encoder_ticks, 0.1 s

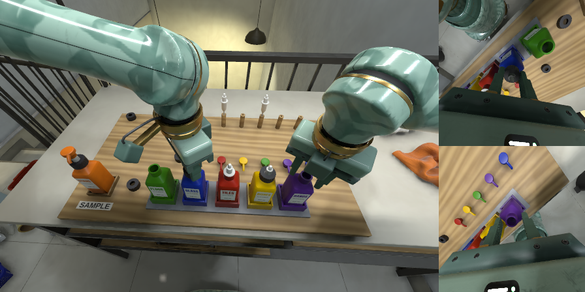R joints 98 45 -75 136 -138 131 77, 381 -171 145, 10 -7 -99, -57 -82 0, 41. L joints 128 25 -106 123 134 -88 64, 386 69 154, 0 0 -100, 81 58 0, 31. Torso joints 234. Base. Head 2 50. Camera 189 3 463, 64 2 -77, 4 -100 0
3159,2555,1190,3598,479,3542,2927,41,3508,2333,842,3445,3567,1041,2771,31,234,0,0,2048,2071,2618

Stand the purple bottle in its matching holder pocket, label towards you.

3164,2554,1193,3595,484,3545,2924,41,3443,2346,904,3445,3561,965,2484,21,234,0,0,2048,2071,2618
